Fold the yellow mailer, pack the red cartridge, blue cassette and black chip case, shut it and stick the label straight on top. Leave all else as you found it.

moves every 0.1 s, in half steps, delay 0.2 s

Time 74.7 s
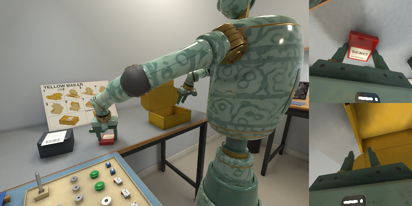C514 R545564501472589536421500439040e605508537 L438590416497597525401500488070e487509355

L500500500500500500496
hold
L500496498
L502478498
L502454500
L500432500
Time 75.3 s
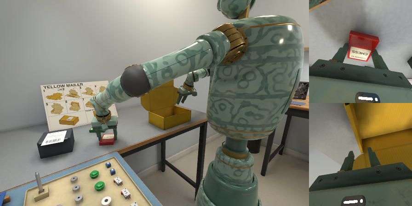C514 R545564501472589536421500439040e605508537 L438589416497597525401500488067e486508355

L500424498
L502450498
hold
hold
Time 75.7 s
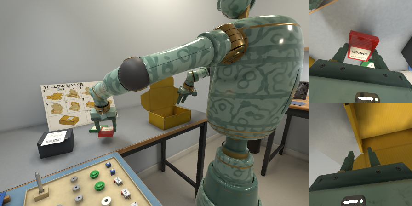C514 R545564501472589536421500439040e605508537 L438575416497597525401500488067e486502351

hold
L522490506502496504500
L547480513503492508500
L571472519503486510500
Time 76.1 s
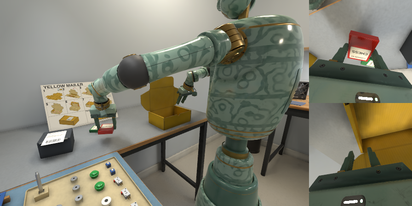C514 R545564501472589536421500439040e605508537 L439575416497597525401500488067e486502349

L586466524503484510500
L592462529503482508500
L591460533502482504500
L587458540500484500500
